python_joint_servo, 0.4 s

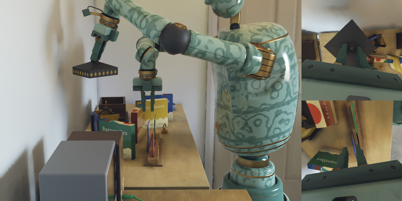R joints 107 13 -96 101 -117 102 -25, 436 3 929, -1 0 -100, -99 15 1, 22. L joints 117 21 -76 73 -132 114 -6, 628 98 1145, 37 -14 -92, -36 -93 0, 25. Torso joints 256. Base. Camera 554 1550 1310, -8 -97 -22, -100 8 0
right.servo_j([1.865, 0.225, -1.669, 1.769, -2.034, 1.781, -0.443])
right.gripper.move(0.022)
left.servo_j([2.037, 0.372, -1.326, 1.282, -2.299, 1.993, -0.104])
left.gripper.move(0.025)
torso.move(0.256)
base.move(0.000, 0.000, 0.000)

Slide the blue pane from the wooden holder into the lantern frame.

right.servo_j([1.857, 0.157, -1.663, 1.712, -2.032, 1.777, -0.429])
left.servo_j([2.037, 0.374, -1.325, 1.284, -2.299, 1.992, -0.103])
left.gripper.move(0.019)
